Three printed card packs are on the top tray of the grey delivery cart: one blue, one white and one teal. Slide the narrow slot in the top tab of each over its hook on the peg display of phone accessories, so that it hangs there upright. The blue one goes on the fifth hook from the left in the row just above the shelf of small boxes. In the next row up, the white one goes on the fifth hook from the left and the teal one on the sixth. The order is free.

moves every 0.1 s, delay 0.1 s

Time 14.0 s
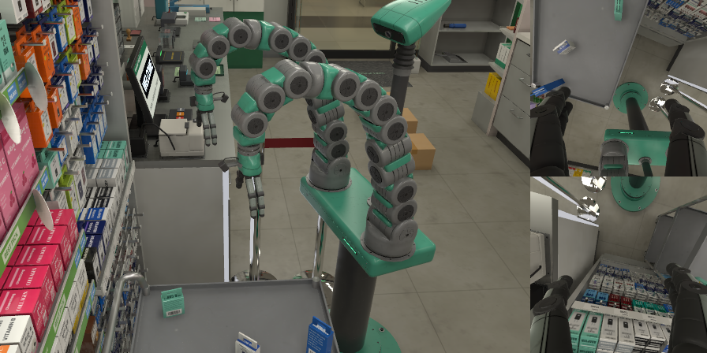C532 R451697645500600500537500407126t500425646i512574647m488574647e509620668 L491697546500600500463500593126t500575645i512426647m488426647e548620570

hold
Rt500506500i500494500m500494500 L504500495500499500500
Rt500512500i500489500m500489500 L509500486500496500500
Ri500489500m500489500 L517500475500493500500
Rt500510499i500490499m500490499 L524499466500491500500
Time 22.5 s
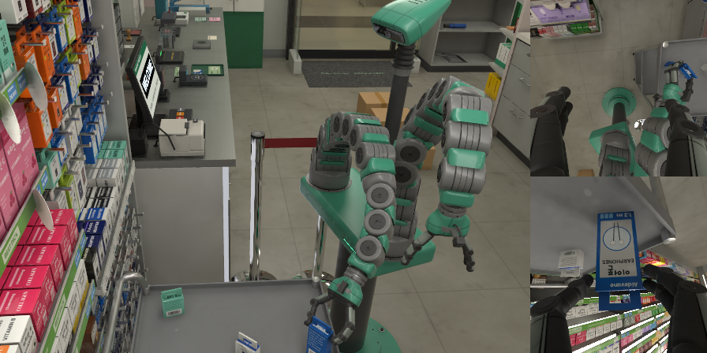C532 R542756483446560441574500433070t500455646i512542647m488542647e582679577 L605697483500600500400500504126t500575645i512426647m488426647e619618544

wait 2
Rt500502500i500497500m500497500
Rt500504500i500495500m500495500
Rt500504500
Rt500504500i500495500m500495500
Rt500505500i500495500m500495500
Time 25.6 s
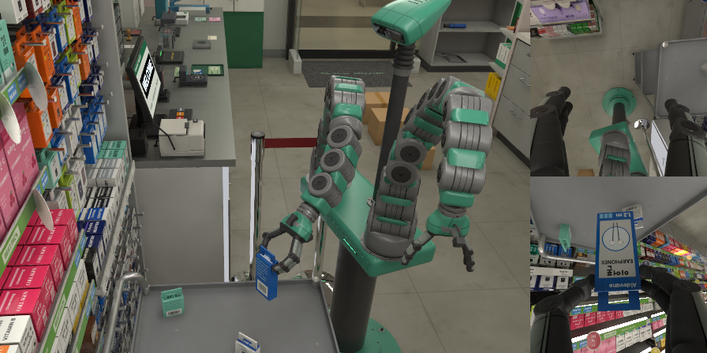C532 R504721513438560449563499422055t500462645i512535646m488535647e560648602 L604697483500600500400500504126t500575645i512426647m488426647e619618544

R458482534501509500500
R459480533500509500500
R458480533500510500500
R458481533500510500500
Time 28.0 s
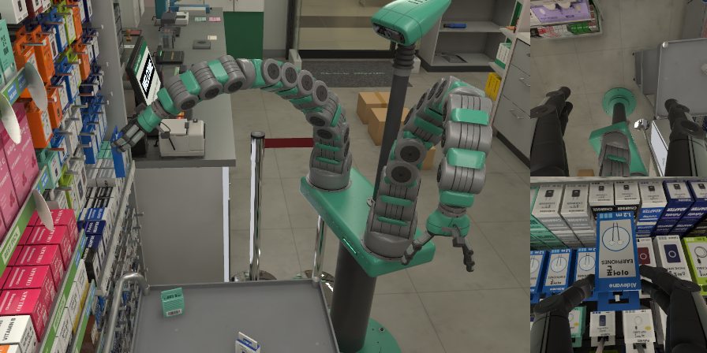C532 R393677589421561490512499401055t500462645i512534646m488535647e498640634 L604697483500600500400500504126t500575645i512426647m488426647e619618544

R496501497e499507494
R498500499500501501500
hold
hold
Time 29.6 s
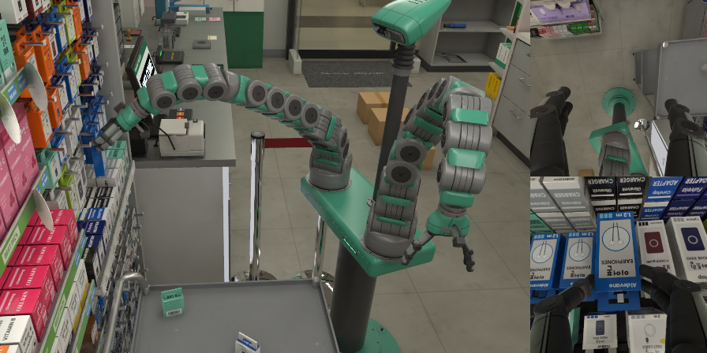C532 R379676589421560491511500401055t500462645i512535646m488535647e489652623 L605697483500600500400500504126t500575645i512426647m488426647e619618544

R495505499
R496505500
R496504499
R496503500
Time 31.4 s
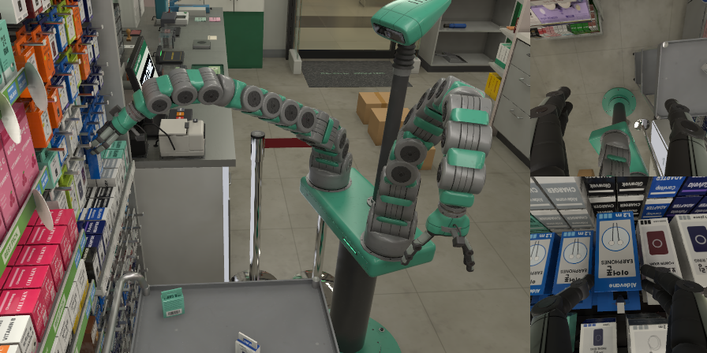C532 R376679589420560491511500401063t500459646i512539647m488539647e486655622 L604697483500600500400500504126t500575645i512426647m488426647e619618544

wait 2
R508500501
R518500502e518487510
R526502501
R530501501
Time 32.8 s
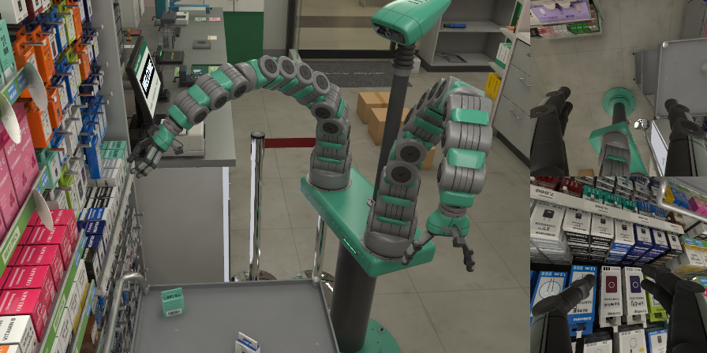C532 R407694577434566465547500412063t500460646i512540647m488539647e497644647 L605697483500600500400500504126t500575645i512426647m488426647e619618544

R514535474502469498500
R513534473501469499500e483527495
R513534473499469500500e482526489
R514535473498470500500e483530482
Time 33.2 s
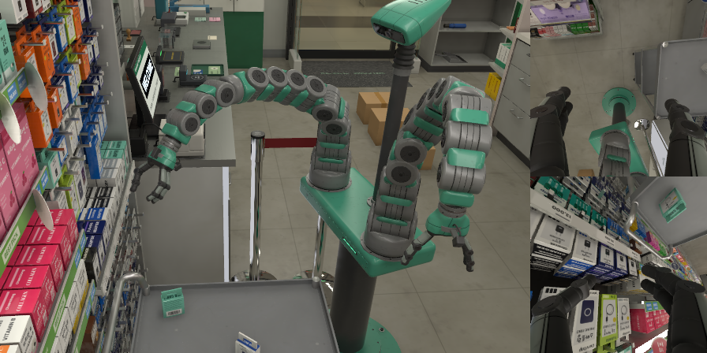C532 R414709564459570441582500443063t500460646i512540647m488539647e489656648 L604697483500600500400500504126t500575645i512426647m488426647e619618544

R512528475497474501500e484529480 L500500500
R511525477497476501500e484526480
R509523480496478501500e482526480
R508519483496482501500e484524483
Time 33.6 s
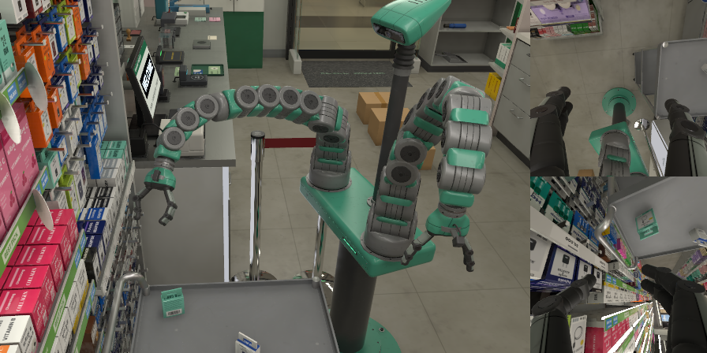C532 R420723553485567428598500480063t500460646i512539647m488539647e482668640 L604697483500600500400500504126t500575645i512426647m488426647e619618544

R507517486496485500500e487524485
R505515488496487500500e488526484
R506514488496487500500e489529483
R507516488497487499500e489533481
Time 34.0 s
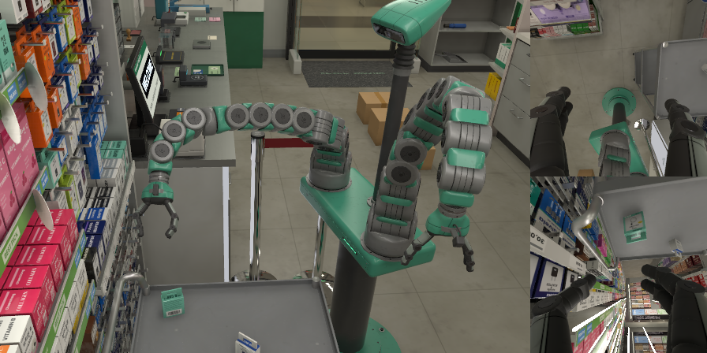C532 R424730546503563422600500504063t500460646i512539647m488539647e476679632 L604697483500600500400500504126t500575645i512426647m488426647e619618544

R505517488497489499500e490538481
R506517488497491499500e492541482
R507517488497492499500e493540486
R507517488497492500500e490536489
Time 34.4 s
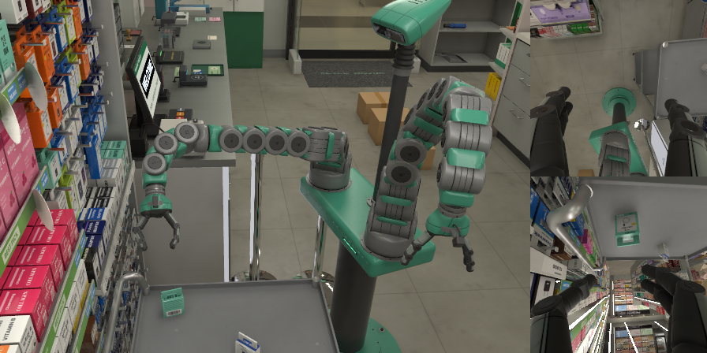C532 R427737541517560421598500521063t500460646i512539647m488539647e472695624 L604697483500600500400500504126t500575645i512426647m488426647e619618544

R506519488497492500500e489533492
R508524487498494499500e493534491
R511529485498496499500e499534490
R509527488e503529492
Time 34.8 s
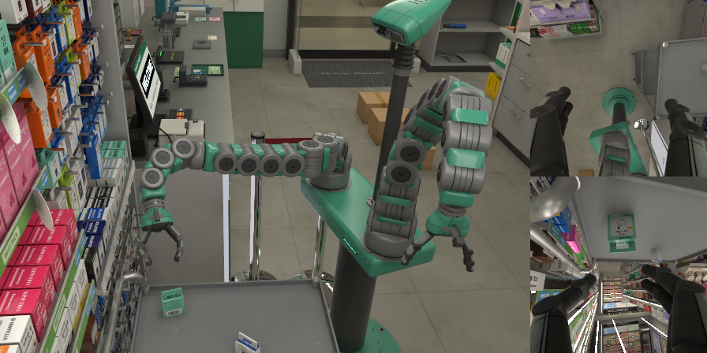C532 R431746535526557422595500531063t500460646i512539647m488539647e468710619 L605697483500600500400500504126t500575645i512426647m488426647e619618544

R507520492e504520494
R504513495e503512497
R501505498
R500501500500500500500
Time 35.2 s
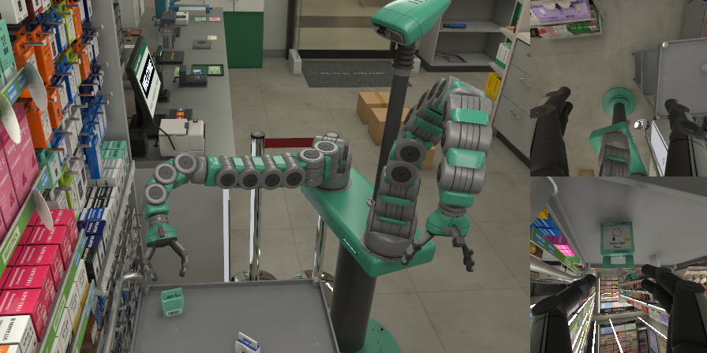C532 R434755531527556422594500533063t500460646i512539647m488539647e470719616 L604697483500600500400500504126t500575645i512426647m488426647e619618544

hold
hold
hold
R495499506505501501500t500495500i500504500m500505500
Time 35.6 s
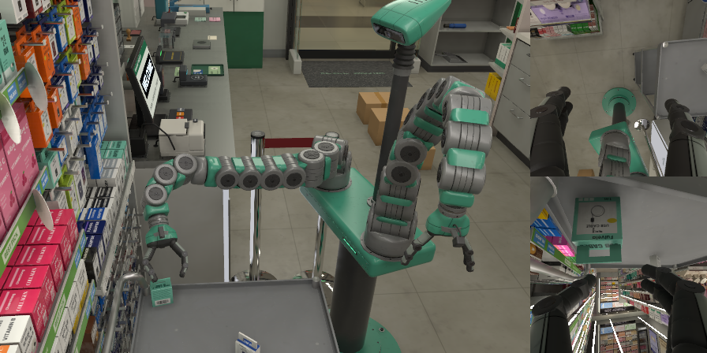C532 R434756531527556422594500533063t500460646i512539647m488539647e470720616 L604697483500600500400500504126t500575645i512426647m488426647e619618544

R489499512509501503500
R488499513510501503500t500496500i500504500
R490499511508501503500
R493500507505501502500
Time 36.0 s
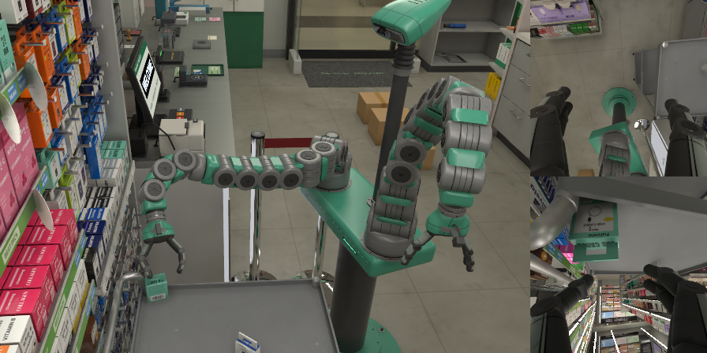C532 R431755535524565428595500532070t500455646i512543647m488543647e468718617 L604697483500600500400500504126t500575645i512426647m488426647e619618544

R497500503
hold
hold
hold
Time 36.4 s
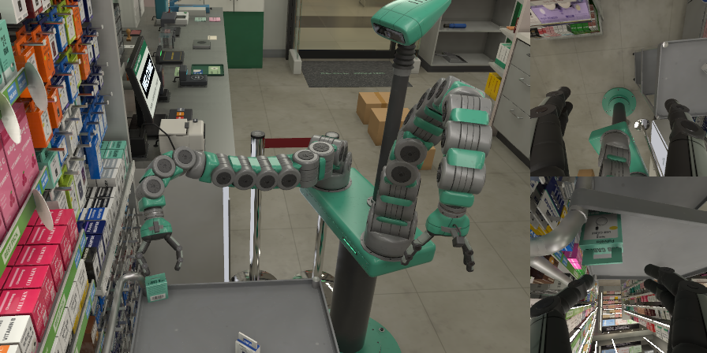C532 R429755537523568430595500531071t500455646i512544647m488544647e466718617 L604697483500600500400500504126t500575645i512426647m488426647e619618544

hold
R495501499506500503500
R490502498512501507500
R489505497518501512500
R492509497522501514500e505493470 L500500500
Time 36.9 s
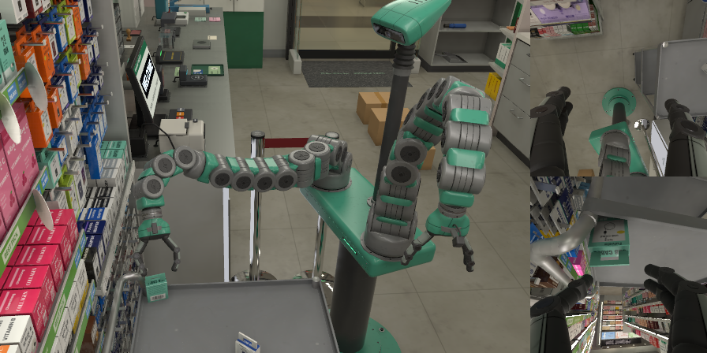C532 R426756537517578439595503531071t500455646i512544647m488544647e465717614 L604697483500600500400500504126t500575645i512426647m488426647e619618544

R496511497523501516500e518486462
R499513497522500516500e529481459
R500517499515500511500e526487470
R500520500507500505500e518494485
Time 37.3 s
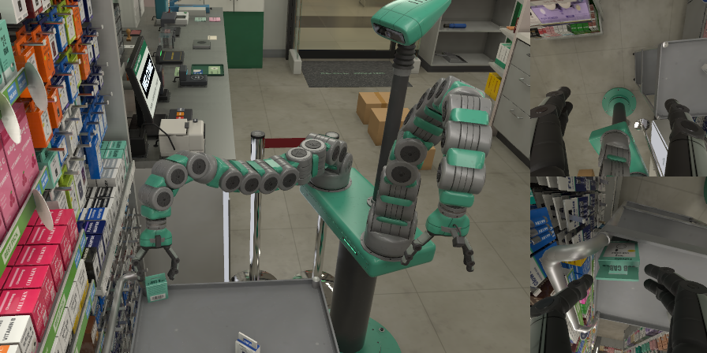C532 R424762536497594467593514533071t500455646i512544647m488544647e471712599 L605697483500600500400500504126t500575645i512426647m488426647e619618544

R500517501e511496494
R500514500e508496497
R501509500
hold
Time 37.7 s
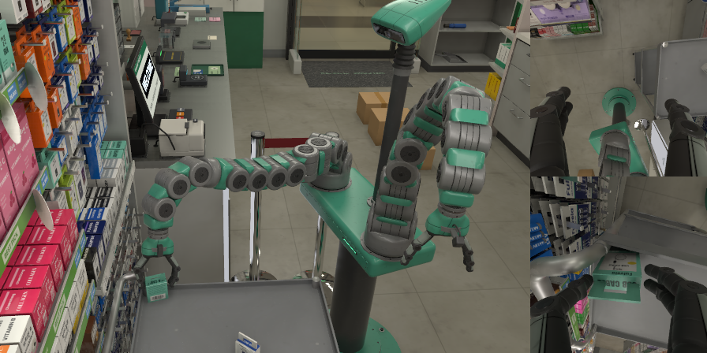C532 R424769537495595470593515534071t500455646i512544647m488544647e476709596 L604697483500600500400500504126t500575645i512426647m488426647e619618544

R500502499
hold
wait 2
Rt500505500i500495500m500495500
hold
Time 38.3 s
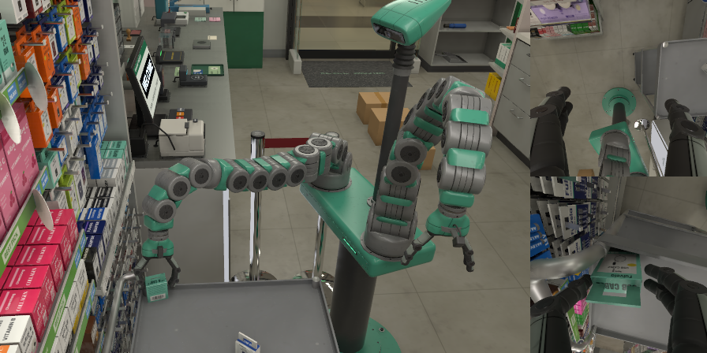C532 R424770536495595470593515534071t500455646i512544647m488544647e477710595 L605697483500600500400500504126t500575645i512426647m488426647e619618544

Rt500505500i500495500m500495500
Rt500505500i500495500m500495500
Rt500505500i500495500m500495500
Rt500500499i500499500m500495500
Rt500502500i500499500m500499500
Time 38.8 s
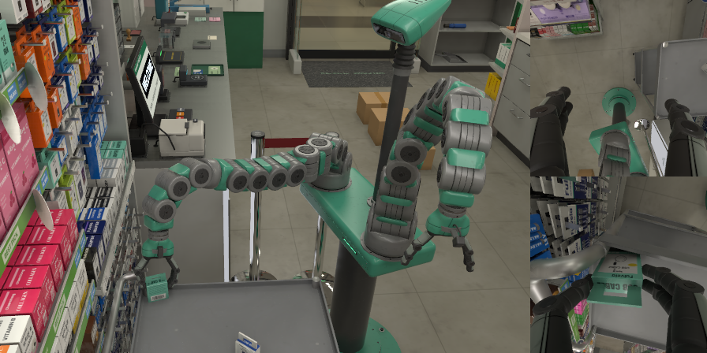C532 R424770536495595470593515534060t500461646i512538647m488538647e477710595 L604697483500600500400500504126t500575645i512426647m488426647e619618544

Rt500506499i500496499m500497499
Rt500510499i500494499m500495499
Rt500510498i500493499m500494499
Ri500493499m500493499
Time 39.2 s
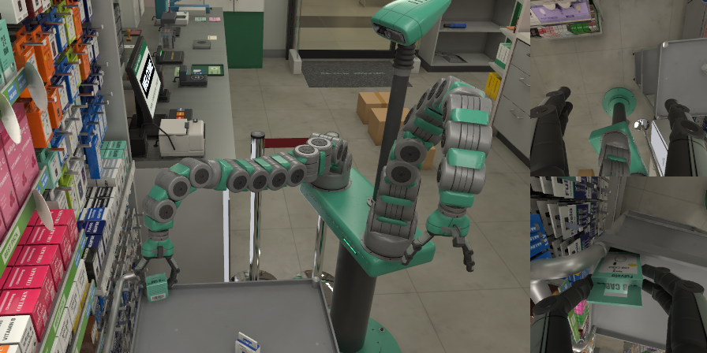C532 R424770536495595470593515534059t500462645i512538646m488537646e477710595 L604697483500600500400500504126t500575645i512426647m488426647e619618544

Rt500509499i500492499
Rm500492499
hold
hold
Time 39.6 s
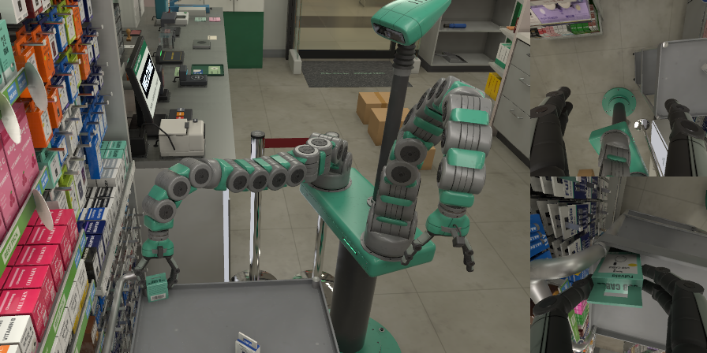C532 R424770536495595470593515534058t500462645i512538646m488537646e477710595 L604697483500600500400500504126t500575645i512426647m488426647e619618544

R504497498e505491498
R509494495500501500500e510480497
R514494491500505500500e516472495
R518496490500508500500e521474493
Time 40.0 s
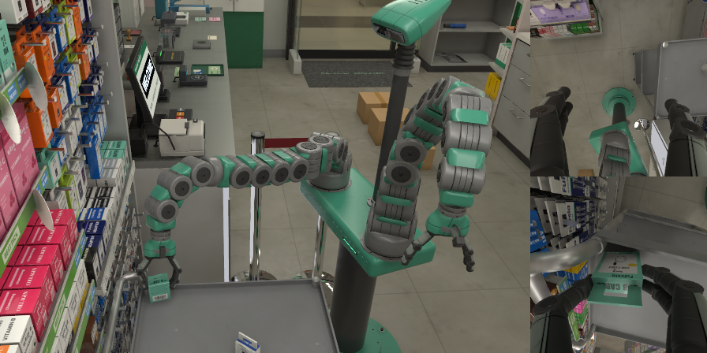C532 R426768535494595470593516532058t500462645i512538646m488537646e479706595 L604697483500600500400500504126t500575645i512426647m488426647e619618544

R520498489500510500500e523482492
R519500489500510500500e522488492
R515503491501507500500e516494493
R510505494501504500500e510497495
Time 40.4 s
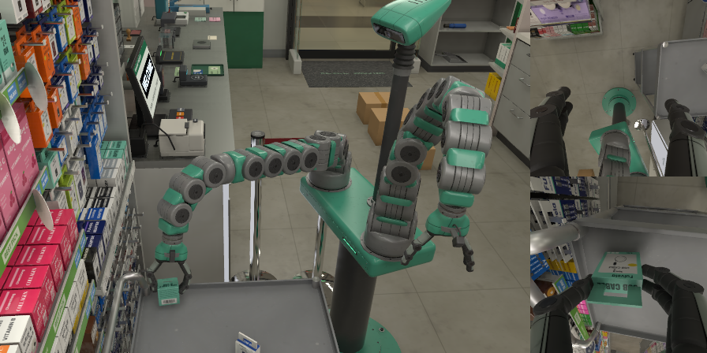C532 R434768530491595471597515519058t500462645i512538646m488537646e488697592 L604697483500600500400500504126t500575645i512426647m488426647e619618544

R505502496e506498498
R502501498e503499499
R500500500e501500500
hold
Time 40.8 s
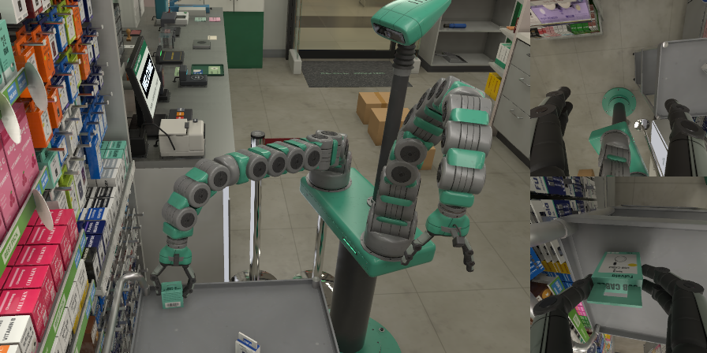C532 R436770529490596472597515517058t500462645i512538646m488537646e491696590 L604697483500600500400500504126t500575645i512426647m488426647e619618544

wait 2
Rt500505500i500496500m500497500
Rt500500501i500499500m500499500
Rt500499500i500501500m500501500
Rt500499500i500502500m500502500
Rt500498499i500503500m500503500
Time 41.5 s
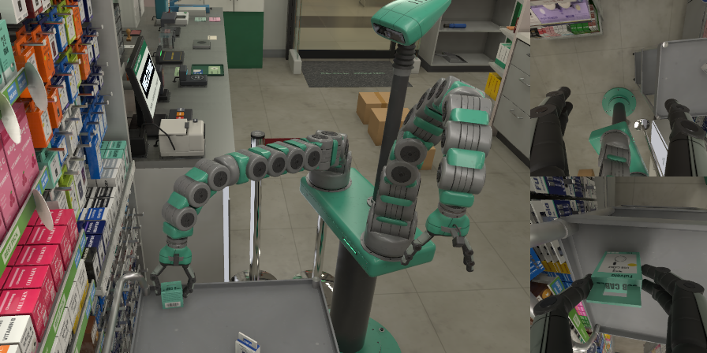C532 R436770529490595472597515517061t500460646i512538646m488538646e491696590 L604697483500600500400500504126t500575645i512426647m488426647e619618544

Rt500498500i500503500m500503500
Rt500495500i500505500m500505500
Ri500504500
hold
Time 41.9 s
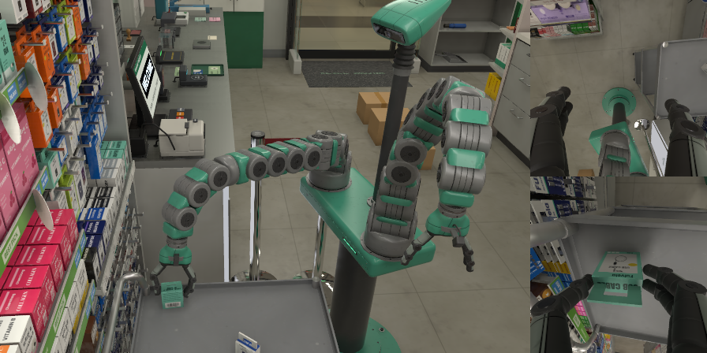C532 R436770529490595472597515517068t500457646i512542647m488542647e491696590 L604697483500600500400500504126t500575645i512426647m488426647e619618544

Ri500501500
hold
R500500499e497492503
Re494488505
Re494489505
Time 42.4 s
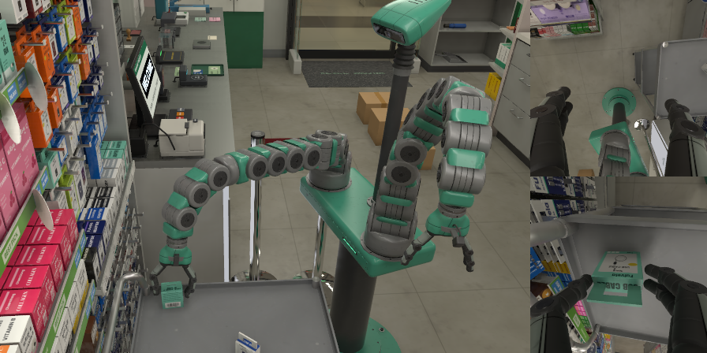C532 R436769529489595472597516517072t500455646i512544647m488543646e490695591 L604697483500600500400500504126t500575645i512426647m488426647e619618544

hold
Re495492504
hold
Re495492505
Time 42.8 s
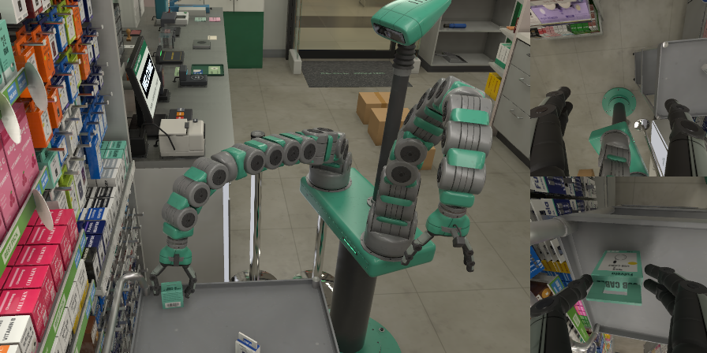C532 R436770529489595472597516517072t500455646i512544647m488543646e488691592 L604697483500600500400500504126t500575645i512426647m488426647e619618544

hold
Re495494504
hold
hold
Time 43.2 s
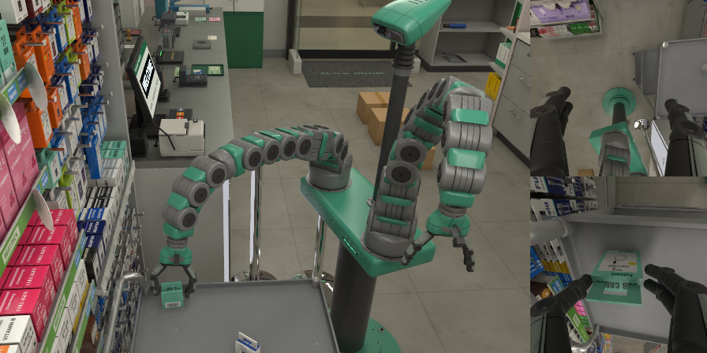C532 R436770529490595472597516517072t500455646i512544647m488543646e486689593 L604697483500600500400500504126t500575645i512426647m488426647e619618544

Re496497504
hold
hold
R500500500e496499504
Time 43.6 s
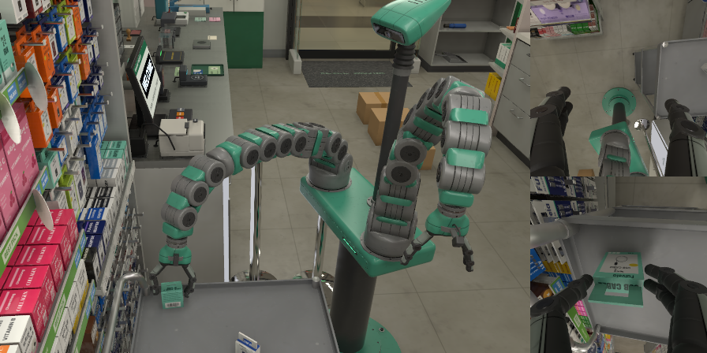C532 R436770529489595472597516517072t500455646i512544647m488543646e484688595 L604697483500600500400500504126t500575645i512426647m488426647e619618544

Re494499505
hold
Re497502504
hold
